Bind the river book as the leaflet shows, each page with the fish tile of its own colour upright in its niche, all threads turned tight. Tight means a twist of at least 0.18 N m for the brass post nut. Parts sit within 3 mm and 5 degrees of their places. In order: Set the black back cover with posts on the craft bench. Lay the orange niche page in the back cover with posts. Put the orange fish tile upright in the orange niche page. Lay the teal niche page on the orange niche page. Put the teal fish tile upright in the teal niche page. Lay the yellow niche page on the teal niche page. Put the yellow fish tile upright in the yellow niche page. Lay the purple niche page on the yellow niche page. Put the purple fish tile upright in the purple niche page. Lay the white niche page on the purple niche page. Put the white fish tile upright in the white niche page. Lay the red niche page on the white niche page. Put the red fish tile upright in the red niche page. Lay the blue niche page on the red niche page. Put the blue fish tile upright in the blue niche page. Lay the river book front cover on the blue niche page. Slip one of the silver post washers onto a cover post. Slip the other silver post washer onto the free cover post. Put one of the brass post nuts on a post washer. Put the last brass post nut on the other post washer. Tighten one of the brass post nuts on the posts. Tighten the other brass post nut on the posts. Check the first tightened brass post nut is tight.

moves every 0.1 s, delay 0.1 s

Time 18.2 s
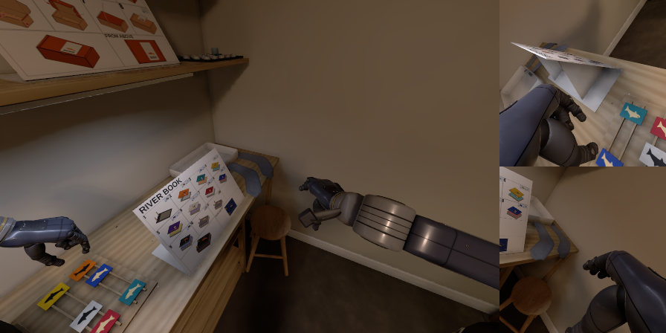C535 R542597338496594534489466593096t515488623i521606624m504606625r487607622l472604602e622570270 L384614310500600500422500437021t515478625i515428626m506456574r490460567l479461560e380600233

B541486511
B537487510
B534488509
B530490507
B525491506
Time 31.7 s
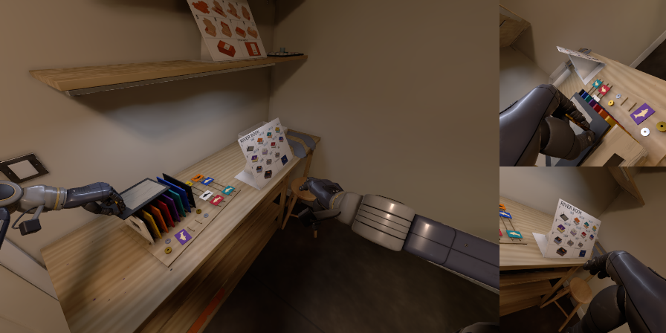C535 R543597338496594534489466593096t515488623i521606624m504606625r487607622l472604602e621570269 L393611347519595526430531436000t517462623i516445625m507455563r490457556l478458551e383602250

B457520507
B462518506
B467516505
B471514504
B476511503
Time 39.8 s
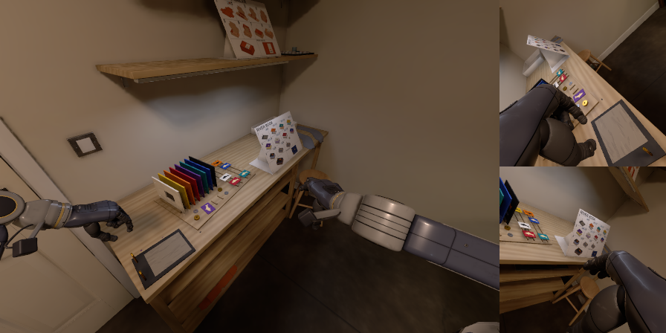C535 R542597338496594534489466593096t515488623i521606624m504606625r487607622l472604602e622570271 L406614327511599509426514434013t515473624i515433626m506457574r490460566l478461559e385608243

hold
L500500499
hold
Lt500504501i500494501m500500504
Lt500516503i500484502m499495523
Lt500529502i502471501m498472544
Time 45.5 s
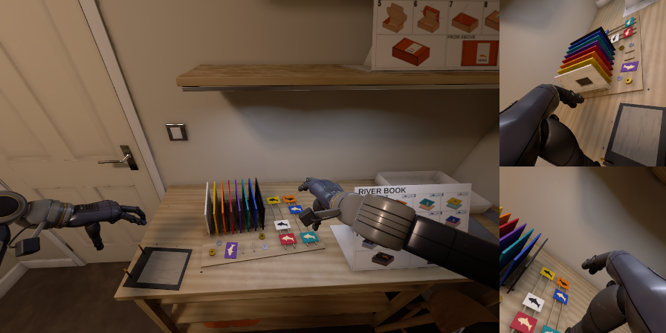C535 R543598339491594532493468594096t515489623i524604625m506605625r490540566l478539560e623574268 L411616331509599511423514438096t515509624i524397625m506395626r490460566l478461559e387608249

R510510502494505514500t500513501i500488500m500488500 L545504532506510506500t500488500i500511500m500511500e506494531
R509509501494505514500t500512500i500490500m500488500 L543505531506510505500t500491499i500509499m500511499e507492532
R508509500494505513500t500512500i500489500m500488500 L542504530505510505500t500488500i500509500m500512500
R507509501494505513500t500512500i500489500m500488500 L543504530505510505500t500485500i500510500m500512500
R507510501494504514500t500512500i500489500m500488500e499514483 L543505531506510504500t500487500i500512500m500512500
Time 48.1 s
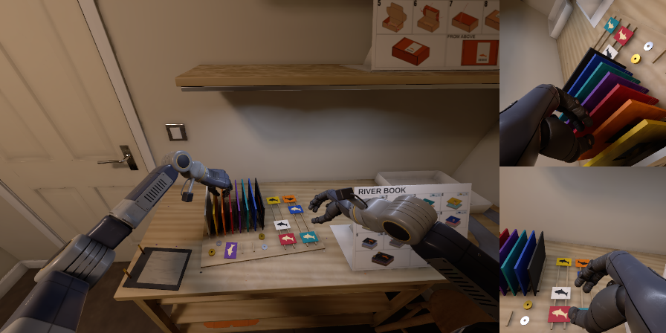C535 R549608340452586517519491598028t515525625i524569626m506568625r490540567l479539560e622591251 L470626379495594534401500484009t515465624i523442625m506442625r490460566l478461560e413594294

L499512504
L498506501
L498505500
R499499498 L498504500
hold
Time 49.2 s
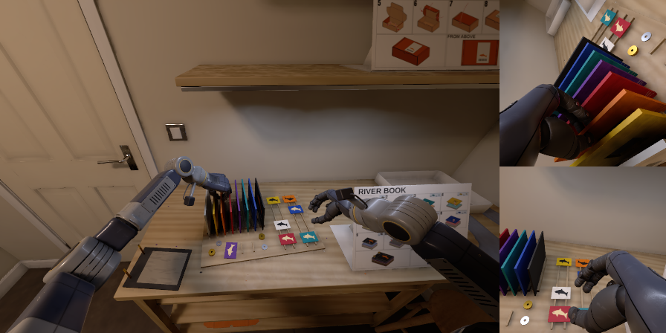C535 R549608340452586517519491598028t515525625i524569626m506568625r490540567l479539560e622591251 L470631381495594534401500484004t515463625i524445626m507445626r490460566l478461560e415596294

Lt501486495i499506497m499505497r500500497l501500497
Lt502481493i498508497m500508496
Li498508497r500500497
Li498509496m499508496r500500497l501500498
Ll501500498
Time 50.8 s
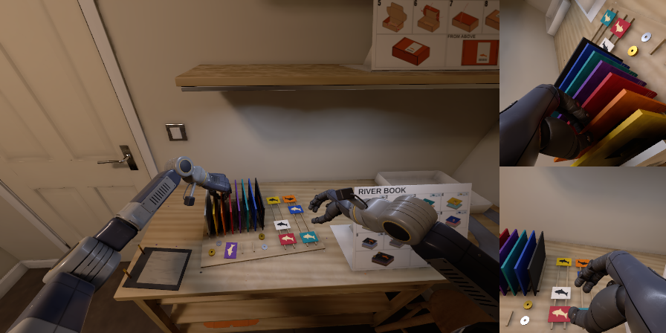C535 R548607340451585516519493598028t515525625i524569626m506568625r490540567l479539560e621591252 L470628381495594533401500484001t515462624i523446625m506446625r490458557l478459552e415595295

R486494498497503507500 L502460488492500499500e500476510
R486494498497503507500 L503462481486499497500e502473512
R486494498497502507500 L504466479483497496500
R486494498497502507500 L505472479483495496500
R486494499497503507500 L505481481484492496500
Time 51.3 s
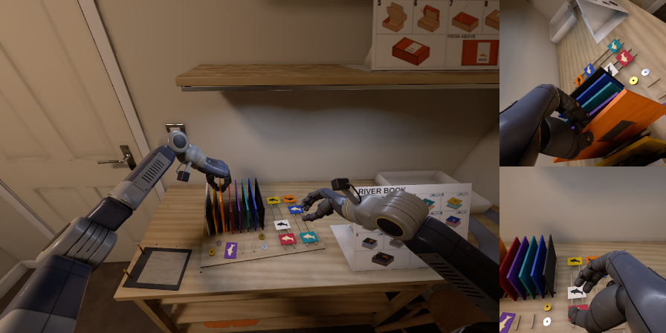C535 R541604340440579514525502597028t515525625i524569626m506568625r490540567l479539560e620592257 L472609371499600509402501480001t515462624i523446625m506446625r490457556l478459551e415583299

R486494498497502507500 L505488484486489496500
R486494498497502507500 L506494486488486495500
R486494498497503507500 L506497487489485495500
R486494498498503507500e497500511 L506499489489485496500
R486495498498502507500 L506500490490485496500
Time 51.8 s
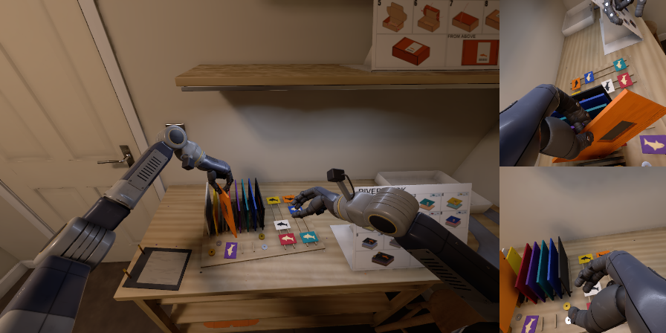C535 R533601339431571513529511595028t515525625i524569626m506568625r490540567l479539560e618594263 L476606363509599487411502455001t515462624i523446625m506446625r490457556l478459551e414585298

R486495498497502507500 L506502490491484496500e493505495
R486494498497502507500 L506502490491484496500e493506494
R486494498497502506500 L506501489490484496500
R487495498497502506500 L506501489490484496500
R492497499498502504500 L506501489491484496500
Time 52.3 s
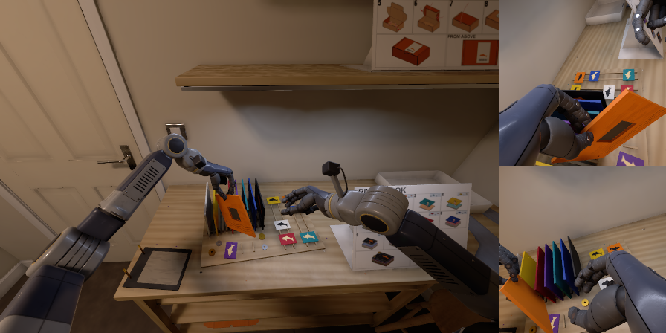C535 R525598339423562512530520593028t515525625i524569626m506568625r490540567l479539560e616595268 L480607358522594474428498430001t515462624i523446625m506446625r490457556l478459551e410589295

L506502489491484496500
L506502489491484496500
L506502489490485496500
L506501489490485496500
L505501489490484496500e495505494
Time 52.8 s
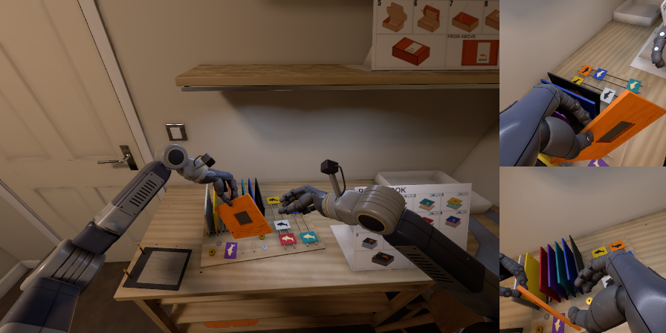C535 R525598339422562512531521593028t515525625i524569626m506568625r490540567l479539560e616595269 L485608352538586467452488413001t515462624i523446626m506446625r490457556l478459551e408595291

L505501489491484496500
L505502490491485497500
L503501493494491498500
Lm499507497l500499500
hold
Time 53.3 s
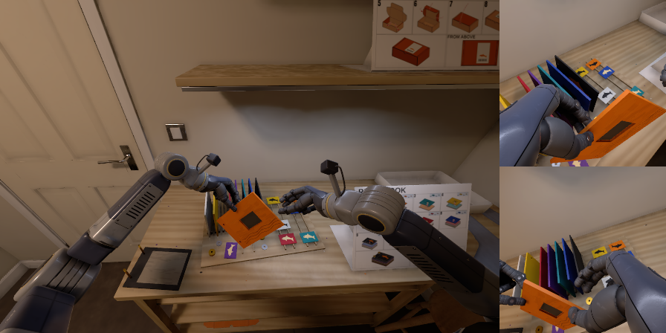C535 R525598339422562512531521593028t515525625i524569626m506568625r490540567l479539560e616596269 L487609349549580466470479407001t515462624i523446626m506446625r490457556l478459551e407597289

hold
R488512500501500504500t500504499i500498499m500499499r500500499
R477523501502500508500t501512497i499494498m500495498r500500498l500500498
R475521501502500507500t500504499i500498499m500498499r500500499l500500499
R481514501t501510498i499495500m500495499r500500498l500500498
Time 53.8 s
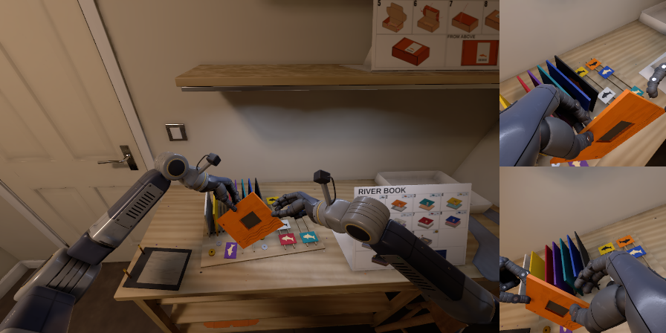C535 R517605340417555513529522593017t516533623i523565624m506565624r490540565l479539559e611605268 L487609349549580466469479407001t515462624i523446626m506446625r490457556l478458551e407597289

R490507500500501501500t501516495i499492499m500492498r500500497l500500497
R497502499t502520493i499490497m500491497l501500497
R500500498500500500500t499494502i501502501m500502502r500500502l500500502
Rt499490503i501503501m500503502
R500499499t500500501i500498500m500498500r500501501l500500501
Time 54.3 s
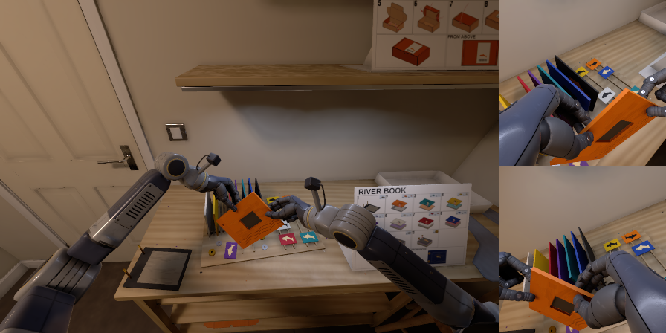C535 R514607340417554513529522593010t516537622i524562625m506562625r490540565l479539559e609607269 L487609349549580466469479407001t515462624i523445626m506446625r490457556l478458551e407597289

Rt501516494i499490497m500491496r500500497l501500497e502496502
Rt502521492i498489497m500489496r500500497l501500497
Rt499493503i500504502m500503502r500500502l500500502
Rt500501500i499500500m500500501r500500502l500500502
Rt501510496i499495498m499495498r500501499l500501499
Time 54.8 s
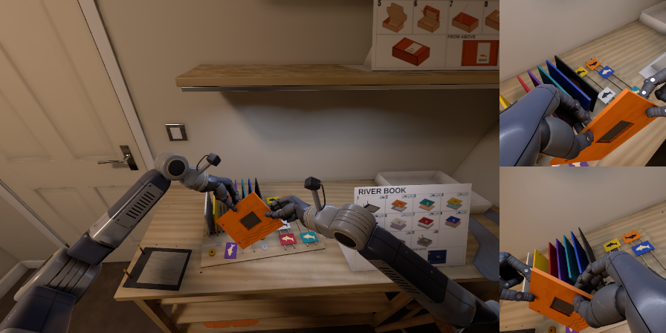C535 R515607340417554513529522593006t516538623i523560625m506559624r490540565l479539559e609606269 L487609349549580466469479407001t515462624i523445626m506446625r490457556l478458551e407597289

Rt502521491i499489496m499489495r500500497
hold
Rt502517493m500491496r500500497l501501498 Lt501483494i498510496m500506498
Rl500501498
Rr500500497l500500498
Rt502518492i498490496m499491496r500500497l500500498
Lt500487495i499508497m500505498
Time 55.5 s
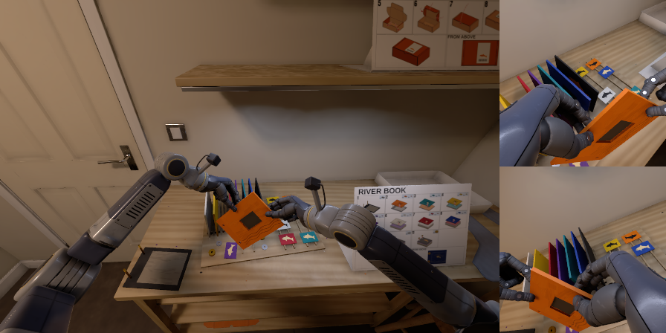C535 R515607340417554513529522593001t516542622i523558624m507557624r491540559l479541554e609607269 L487609349549580466469479407001t515461624i523445626m506446625r490457556l478458551e407597289

Rl500501498 Lt500496498i500503499m500502499
Rr499501498 Lt500501500i500499500m500499500
Lt500502500i500498500m500498500
Lt500503500i500496500m500496500
Rr500502499l500500499 Lt500504500i500496500m500495500
Lt500505500i500494500m500494500r500502504l501502502
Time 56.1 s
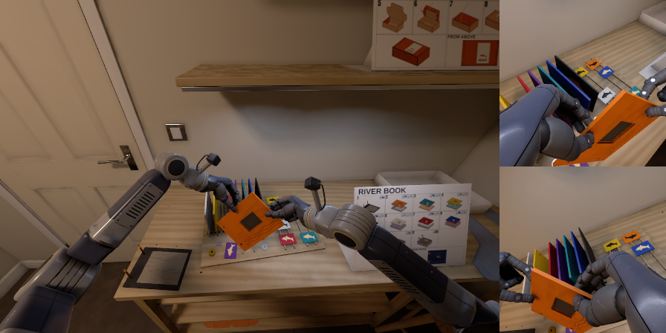C535 R515607340417554513529522593001t516542622i523558624m506557624r490542556l478541551e609607269 L487609349549580466469479407009t515466624i524442626m506442625r490457556l478458551e407597289

Lt500503500r500501503l500501503
Lr500502507l500501504
Lr500500504l500501503
L497499499t500504500i500497500m500496500l501502504
L482492501502501501500t500512500i500489500m500488500r500500502l501501504
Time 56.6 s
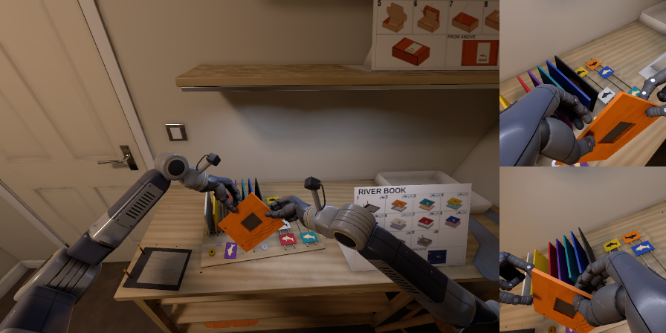C535 R515607340417554513529522593001t516542622i523558624m506557624r490543556l478541551e609606269 L487609349549580465469479407017t515469624i524437626m506437625r490459562l478460556e406597288

R498499498499500501500 L464486502503502503500t500520500i500481500m500481500r500500502l501501503
R491499496495502505500 L453492498505503504500t500520500i500480500m500480500r500500502e479494487
R483499495490505510500 L449501493506505505500m500487500r500500502l500500501
R478498494487505512500 L447505490506505505500
R477497494486505512500 L448506490505505505500r500501501
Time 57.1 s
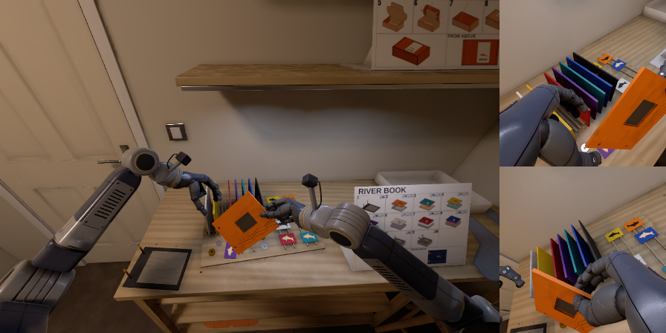C535 R508606338412545511530538587001t516542622i523558624m506557624r490543556l478541551e605610274 L462607347540586470465485408062t515491624i524414626m506414625r490459565l478461559e396596280

R477497494486505512500e485505517 L448506491505505506500e482502477
R478497494486505512500t501518492 L448506491506505506500e483500477
R478497494487505512500 L448506491506505506500e485501477
R477498493487505512500 L449506490506505506500e487501479
R477499493486505512500 L449506490506505506500e489501480
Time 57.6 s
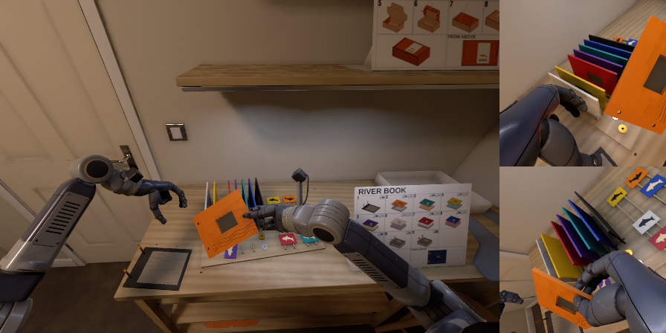C535 R495604336404527511527566571001t516541622i523558624m506557623r490543556l478541551e597614281 L433611343528593477457491410063t515492624i524414626m506414625r490460566l478461560e387598266

R476501493486505512500 L449506491506505506500e490500481
R475504493487506512500 L448506491505505505500e491498482
R474507493487506512500 L448506491505505506500e492498484
R472512492487505512500 L449506491506505506500e493497485
R470519491487505512500 L449506491506505506500e493496485
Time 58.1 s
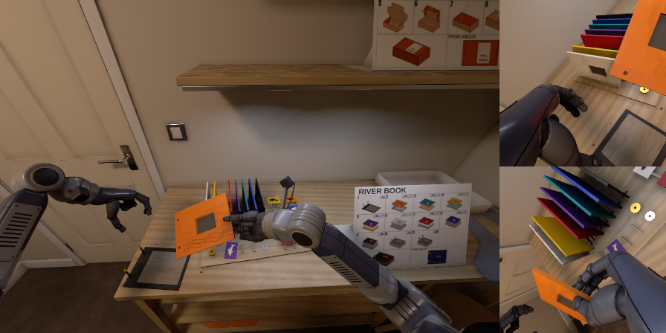C535 R481607332402509516515586548001t516541622i523557624m506557623r490543556l478541551e585621283 L404615338516598485450495414063t515492624i524414626m506414625r490460566l478461560e383598256

R468528490487505511500 L449506490506505506500
R466535490487505511500 L450506490506505506500
R464538490488504511500 L450507491506505506500
R465539490489504510500e469522470 L452510491506505506500
R465540490489505510500e470518471 L466522490506505506500
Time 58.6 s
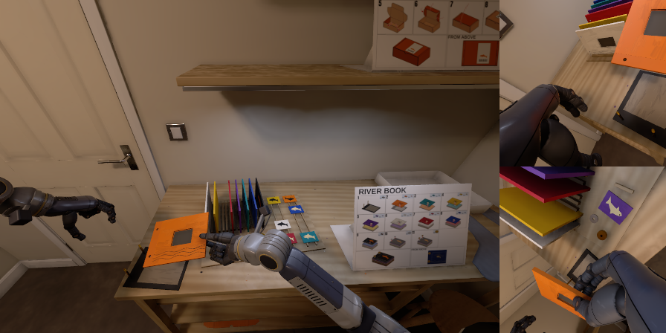C535 R461626328403494524500597525001t516541622i523557624m506557623r490543556l478541551e570634270 L375620334505600495442499419063t515492624i524414626m506414625r490460566l478461560e380596250

R465540490488505511500e473514475 L485534491505504505500
R466540490488505511500i499491497m500492497e478509484 L509540493503502503500
R469537491489504510500e481505491 L525537496
R482522495494502506500e488502496 L521522499500500501500
R496506498498501502500
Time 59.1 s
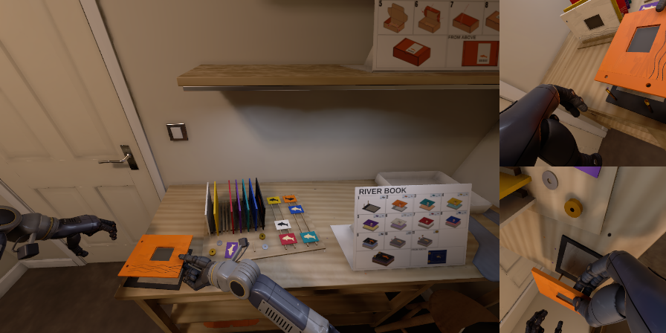C535 R444645323407484533485599506001t515541623i523557624m506557624r490543556l478541551e559639262 L377638331500600500439500421063t515492624i524414626m506414625r490460566l478461560e385607244

L502499499
R501498500
hold
R501499500
L501499499
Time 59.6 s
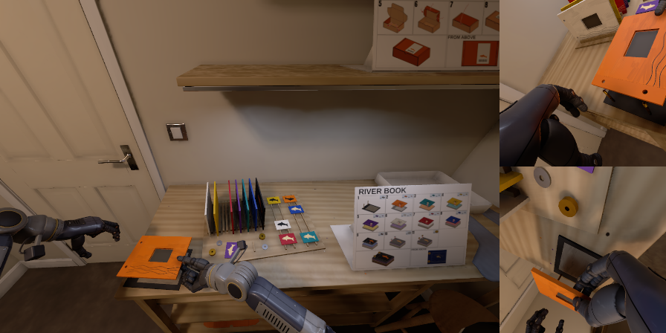C535 R444645324407484534485599506001t515541623i523557624m506557624r490543556l478541551e559639262 L377638331500600500439500421063t515492624i524414626m506414625r490460566l478461560e385607244

L502499499
hold
L502500499
hold
hold
hold
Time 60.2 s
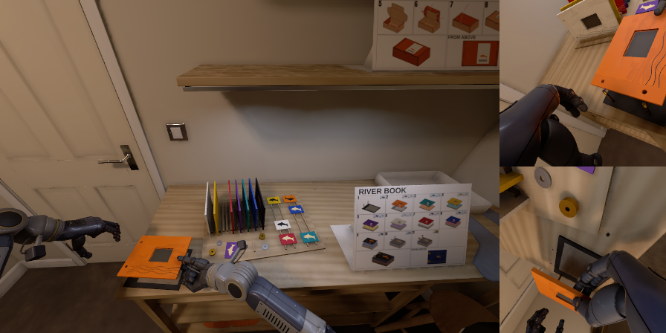C535 R444645324407484534485599506001t515541623i523557624m506557624r490543556l478541551e559639262 L378638331500600500439500421063t515492624i524414626m506414625r490460566l478461560e385607244

R496502500500499502500
R491504501500499504500
R492506501501499503500e496500504
R496507500501499502500e495501499
Rt502520491
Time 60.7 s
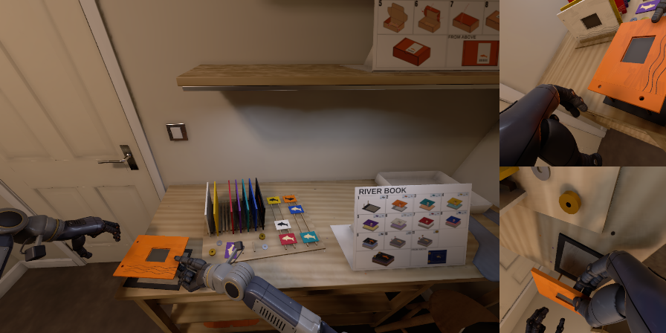C535 R441648324408480532481598506001t515541623i523557624m506557624r490543556l478541551e557639264 L378638331500600500439500421063t515492624i524414626m506414625r490460566l478461560e386607244

R501501499
hold
hold
hold
hold
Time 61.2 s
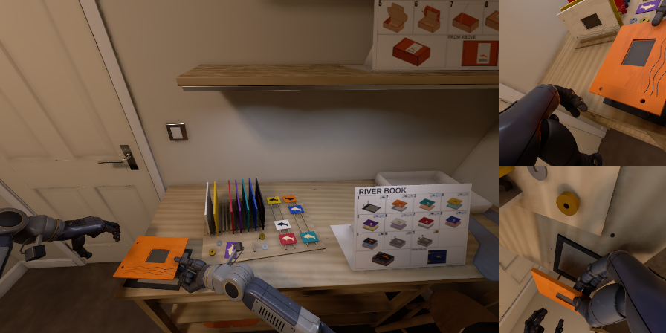C535 R441648324408480532480598506001t515541623i523557624m506557624r490543556l478541551e557639264 L378638331500600500439500421063t515492624i524414626m506414625r490460566l478461560e385607244

R501498499
R502498499
hold
hold
hold
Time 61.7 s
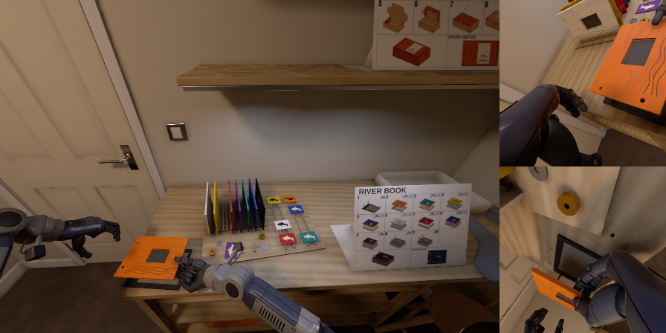C535 R441648324408480532481598506001t515541623i523557624m506557624r490543556l478541551e557639263 L378638331500600500439500421063t515492624i524414626m506414625r490460566l478461560e385607244

R501500499
R501502499
R501504499
R501505499
R501505499
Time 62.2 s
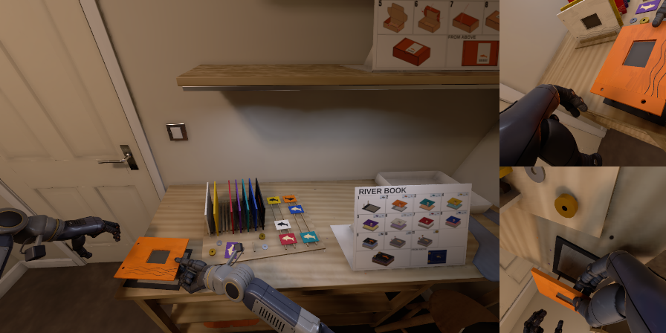C535 R441650324408480532480598506001t515541623i523557624m506557624r490543556l478541551e557639263 L378638331500600500439500421063t515492624i524414626m506414625r490460566l478461560e385607244

R501505499
R501503499
hold
hold
L513500498501493502500
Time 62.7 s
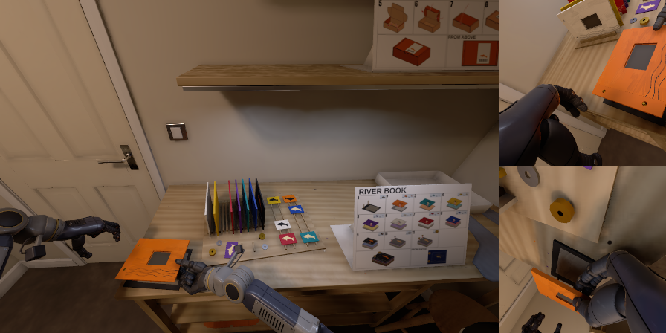C535 R441652324408480532480598506001t515541623i523557624m506557624r490543556l478541551e557639263 L378638331500600500439500421063t515492624i524414626m506414625r490460566l478461560e385607244

L525501497501486503500e509515483
L530501496501483503500e511517482
L529501496501483503500e512517486
L529502497501483503500
L528503498501483503500
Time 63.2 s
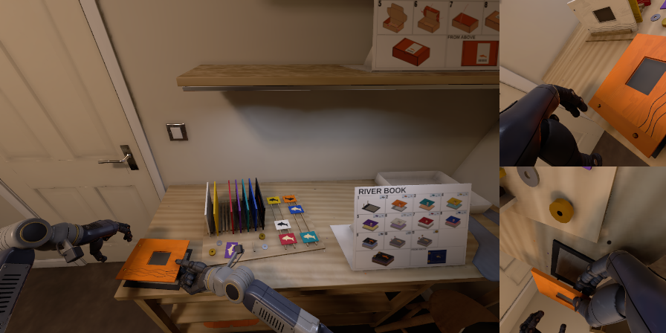C535 R441652324408480532480598506001t515541623i523557624m506557624r490543556l478541551e557639263 L392639330494600501465499406063t515492624i524414626m506414625r490460566l478461560e392617236

L529506497501483502500
L528510496501483502500
L524515497501485503500
R501500499t503521491m499493498 L520518498501489502500
R500503499500501499500 L512516499501494501500
